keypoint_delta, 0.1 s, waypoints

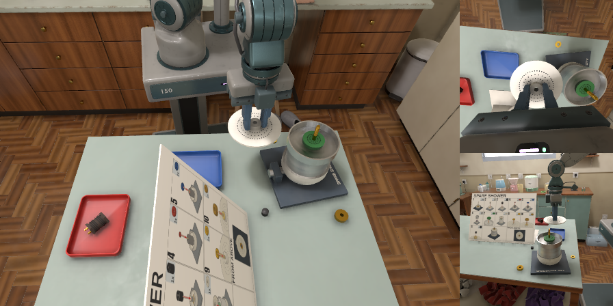R 58 445 421, 0 100 -1, 98 0 22, 25. Base. Camera 627, 1 80 61, 100 -1 0

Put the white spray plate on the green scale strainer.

R572467497507499501497499499 B500500500
